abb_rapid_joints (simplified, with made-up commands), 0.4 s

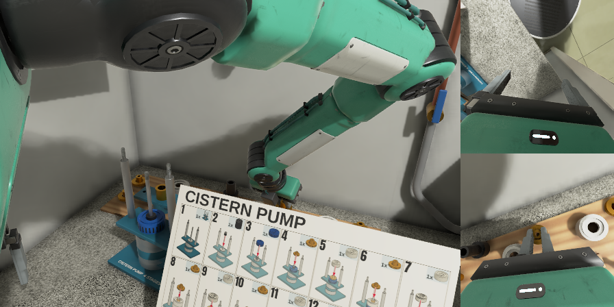R joints 48 67 -96 83 26 -48 -67, 515 -625 837, 34 -47 -82, -81 -58 0, 16. L joints 13 10 -54 116 18 -115 61, 347 2 942, 0 0 -100, 0 100 0, 110. Torso joints 837. Base. Camera -203 -198 1402, 83 -32 -46, -36 -93 0
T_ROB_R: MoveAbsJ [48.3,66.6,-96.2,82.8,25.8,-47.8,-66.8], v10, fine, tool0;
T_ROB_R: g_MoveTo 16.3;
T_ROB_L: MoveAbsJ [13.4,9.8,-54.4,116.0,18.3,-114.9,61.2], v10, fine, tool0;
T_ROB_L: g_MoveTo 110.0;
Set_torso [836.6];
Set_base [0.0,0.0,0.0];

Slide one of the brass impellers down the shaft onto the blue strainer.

T_ROB_R: MoveAbsJ [51.6,71.2,-94.4,95.0,27.2,-56.5,-68.3], v200, fine, tool0;
T_ROB_R: g_MoveTo 0.0;
Set_base [0.0,-0.1,0.0];
